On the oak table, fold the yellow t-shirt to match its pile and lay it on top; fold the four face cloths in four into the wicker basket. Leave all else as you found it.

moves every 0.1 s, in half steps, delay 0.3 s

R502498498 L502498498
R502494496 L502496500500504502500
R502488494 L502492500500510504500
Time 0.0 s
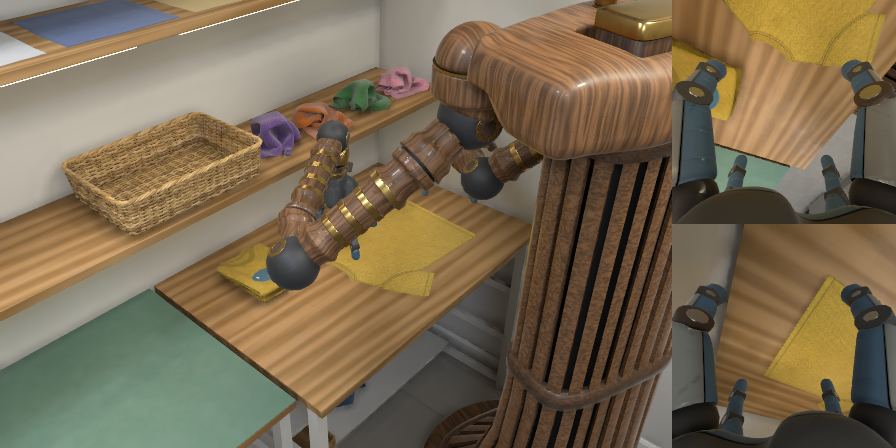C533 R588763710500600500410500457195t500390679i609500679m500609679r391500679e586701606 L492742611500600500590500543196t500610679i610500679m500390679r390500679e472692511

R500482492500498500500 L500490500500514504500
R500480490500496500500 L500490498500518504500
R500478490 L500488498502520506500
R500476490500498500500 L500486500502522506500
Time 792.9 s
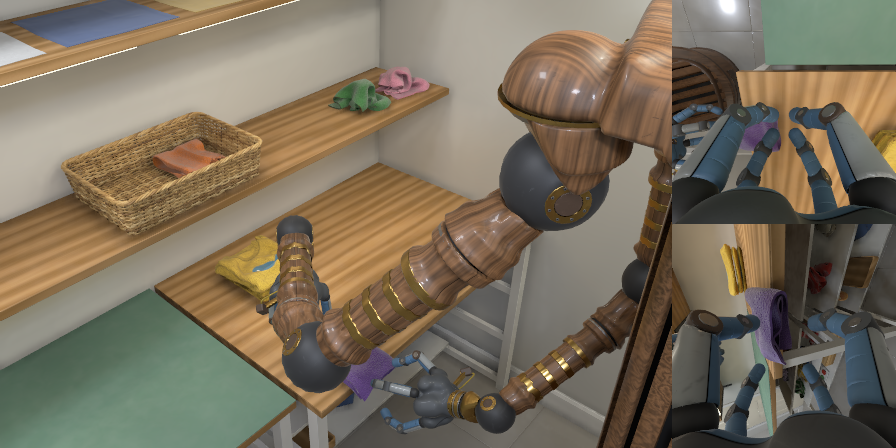C533 R524795522430537561474566429098t500441679i559500679m500559679r441500679e654709510 L471761535500600500400500498028t500524679i524500679m500476679r476500679e486679433

R498500504500506500500
R496500506
R492498510
R488498514
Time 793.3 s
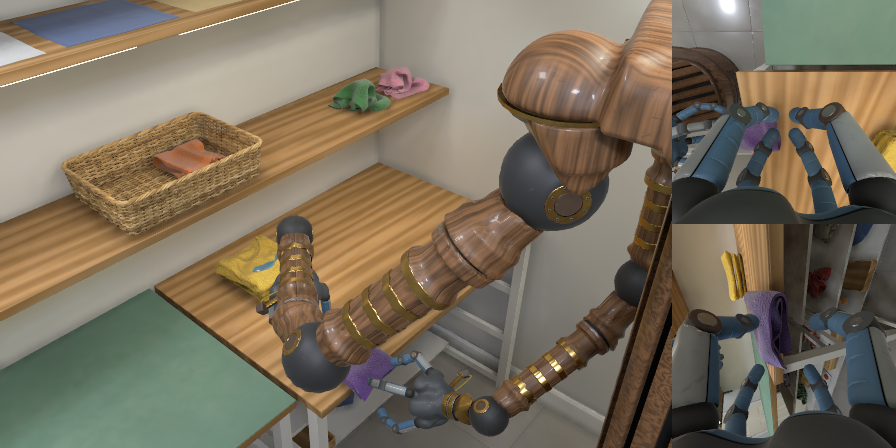C533 R523796523433537564471566431100t500440679i560500679m500560679r440500679e650709509 L471761535500600500400500498028t500524679i524500679m500476679r476500679e486679433

R486500514
R486500516
R484498518
R482498518
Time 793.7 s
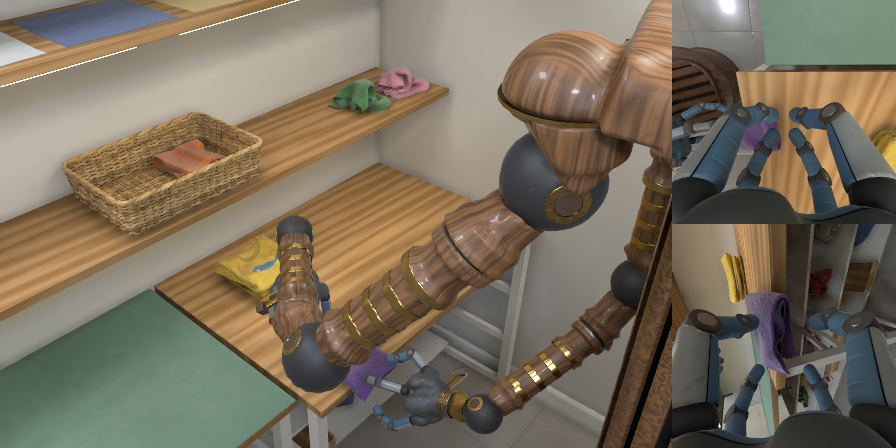C533 R520796525433537565470566431100t500440679i560500679m500560679r440500679e647709509 L471761535500600500400500498028t500524679i524500679m500476679r476500679e486679433

R482498520
R482498520
R484498518
R486498516
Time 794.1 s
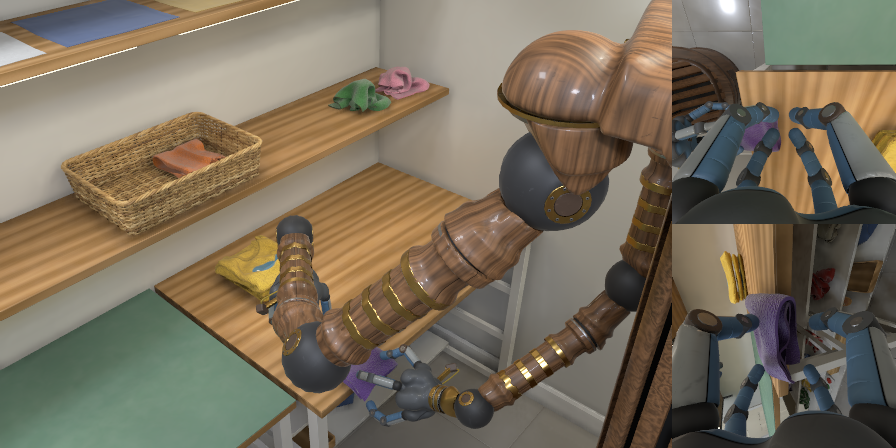C533 R516796529433537564470566431100t500440679i560500679m500560679r440500679e645709508 L471761535500600500400500498028t500524679i524500679m500476679r476500679e486679433

R486498516
R488498514
R492498510
R496498506
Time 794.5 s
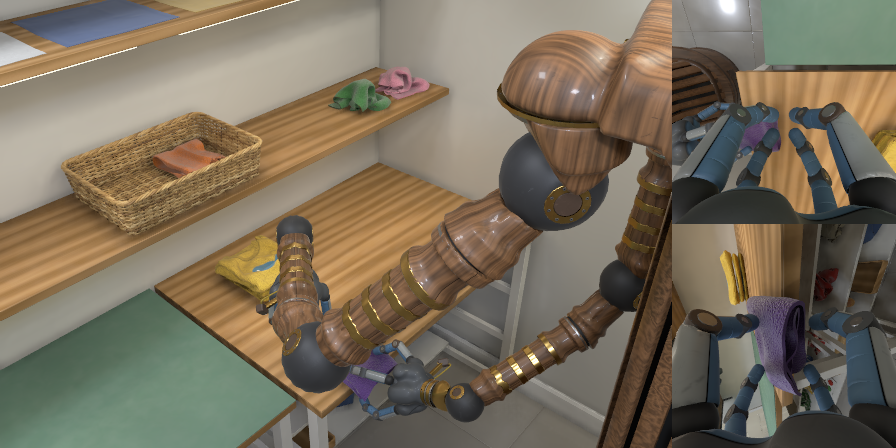C533 R512796533433537564470566431100t500440679i560500679m500560679r440500679e642709508 L471761535500600500400500498028t500524679i524500679m500476679r476500679e486679433

hold
hold
hold
R502500500t500494500i506500500m500506500r494500500
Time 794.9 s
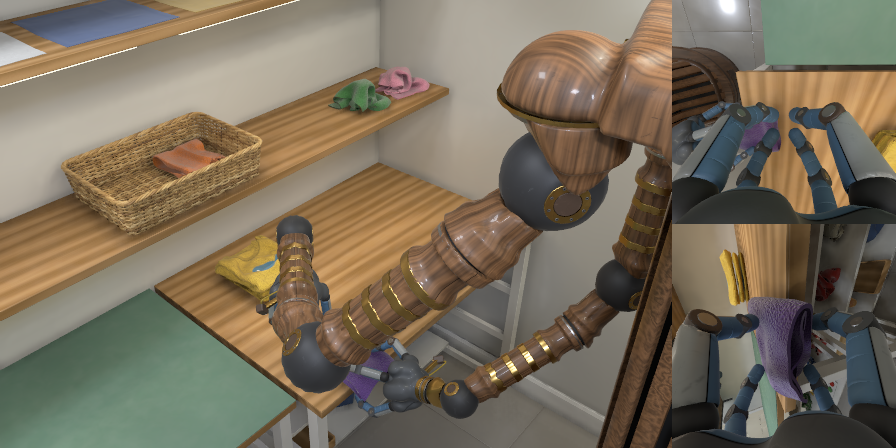C533 R510796535433537564470566431100t500440679i560500679m500560679r440500679e640709508 L471761535500600500400500498028t500524679i524500679m500476679r476500679e486679433

R502502500t500489500i511500500m500511500r489500500
R502502502t500486500i514500500m500514500r486500500
R502502502
R500502500
R500502500
R502502500
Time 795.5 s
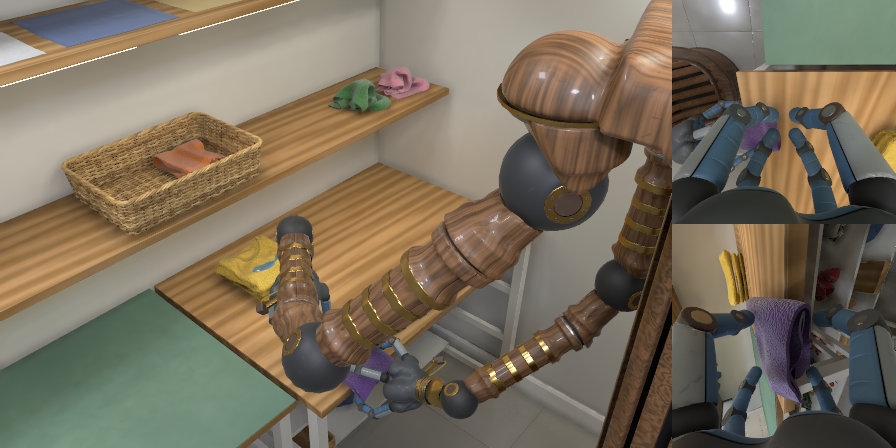C533 R510796535433537564470566431119t500430679i569500679m500569679r431500679e639709508 L471761535500600500400500498028t500524679i524500679m500476679r476500679e486679433

R502502502
R500502502
R500502502
R502502500
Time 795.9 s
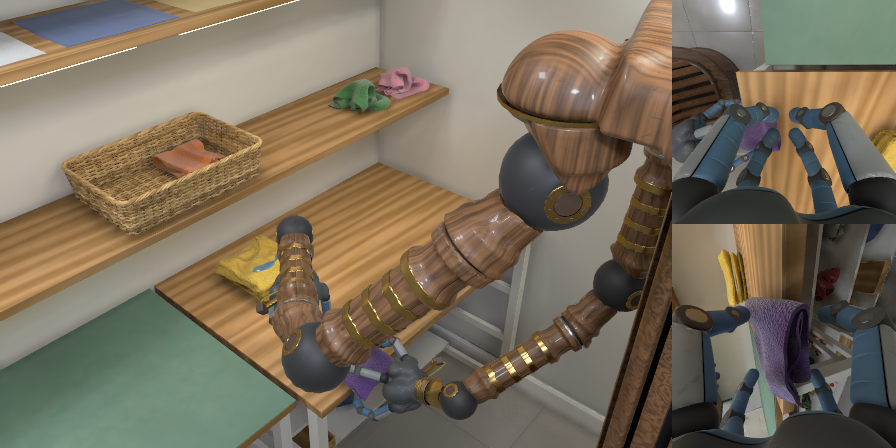C533 R510797536433537564470566431129t500425679i574500679m500574679r426500679e639709508 L471761535500600500400500498028t500524679i524500679m500476679r476500679e486679433

R502502500
hold
hold
hold
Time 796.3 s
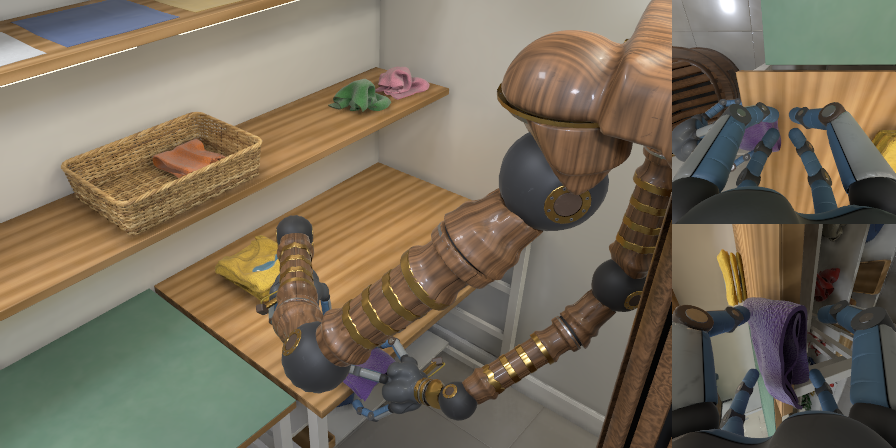C533 R509798536433537565470566431129t500425679i574500679m500574679r426500679e638709508 L471761535500600500400500498028t500524679i524500679m500476679r476500679e486679433

hold
Rt500504500i496500500m500496500r504500500
Rt500505500i495500500m500495500r505500500
R500498502t500505500m500495500r505500500
Rt500505500i495500500m500495500r505500500
R502498500t500505500i495500500m500495500r505500500
Rt500505500i495500500m500495500r505500500
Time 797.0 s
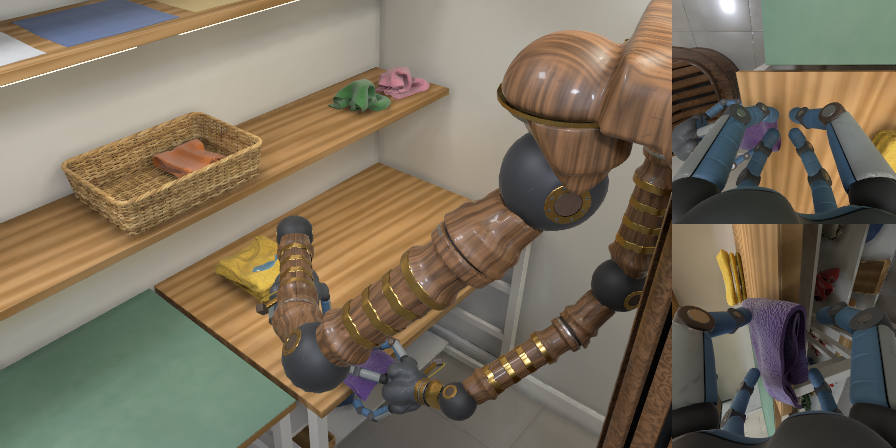C533 R509798536433537564470566431122t500429679i571500679m500571679r429500679e637709508 L471761535500600500400500498028t500524679i524500679m500476679r476500679e486679433

Rt500505500i495500500m500495500r505500500
Rt500505500i495500500m500495500r505500500
Rt500505500i495500500m500495500r505500500
Rt500505500i495500500m500495500r505500500
